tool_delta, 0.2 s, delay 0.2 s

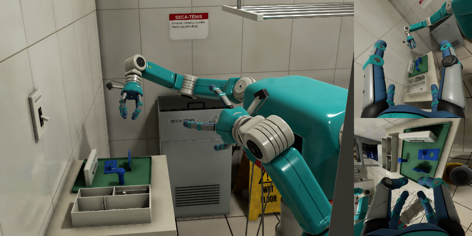R -190 457 1307, -7 75 -66, 54 58 60, 31, tips 0 -22 123, 22 0 123, 0 22 123, -22 0 123. L 84 303 824, -37 14 92, 93 -3 38, 126, tips 0 73 123, 73 0 123, 0 -73 123, -73 0 123. Base. Camera 638, -1 34 94, 100 2 0

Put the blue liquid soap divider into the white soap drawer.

R514509554495489519501t500500500i500500500m500500500r500500500 L500500500500500500500 B500500500
